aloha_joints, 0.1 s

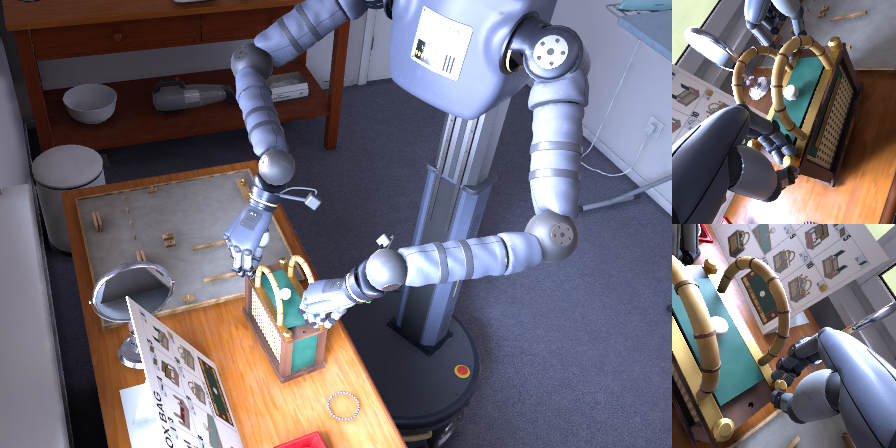R joints 47 29 -78 91 22 -59 60, 553 -76 146, -1 0 -100, 98 21 0, 8, tips 13 36 124, 23 58 125, 7 60 126, -10 43 56, -22 42 51. L joints 37 33 -52 82 67 -53 -33, 547 124 146, 0 0 -100, -47 88 0, 8, tips 14 -36 123, 23 -60 125, 7 -58 125, -10 -43 56, -22 -41 51. Torso joints 899. Base. Camera 1247 684 1202, -58 -46 -67, -68 73 9
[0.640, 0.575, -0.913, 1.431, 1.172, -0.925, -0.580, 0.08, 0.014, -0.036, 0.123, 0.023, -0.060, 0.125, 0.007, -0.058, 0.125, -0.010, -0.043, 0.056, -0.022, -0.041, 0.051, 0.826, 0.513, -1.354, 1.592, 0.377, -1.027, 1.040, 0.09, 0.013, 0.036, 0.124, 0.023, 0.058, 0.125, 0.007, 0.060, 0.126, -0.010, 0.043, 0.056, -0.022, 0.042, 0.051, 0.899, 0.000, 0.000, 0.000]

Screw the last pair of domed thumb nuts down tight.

[0.640, 0.576, -0.914, 1.433, 1.170, -0.928, -0.575, 0.00, 0.017, -0.058, 0.114, 0.021, -0.045, 0.120, 0.006, -0.047, 0.119, -0.011, -0.043, 0.056, -0.021, -0.041, 0.052, 0.778, 0.435, -1.299, 1.580, 0.246, -1.245, 1.276, 0.00, 0.018, 0.057, 0.115, 0.022, 0.049, 0.121, 0.006, 0.047, 0.120, -0.010, 0.043, 0.056, -0.021, 0.041, 0.051, 0.900, 0.000, 0.000, 0.000]
